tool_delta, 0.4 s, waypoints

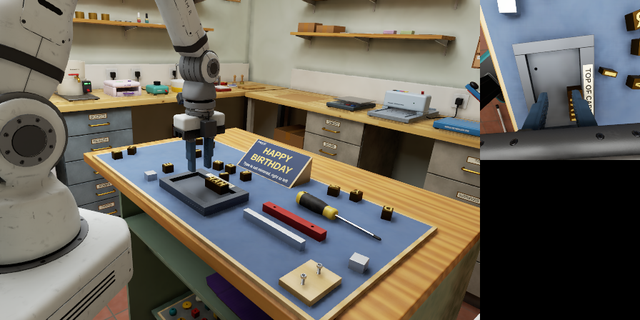R -82 281 745, 1 100 0, 77 -1 64, 34. Base. Camera 360, 2 33 94, 100 -5 0

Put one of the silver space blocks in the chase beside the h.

R595458501500501505506
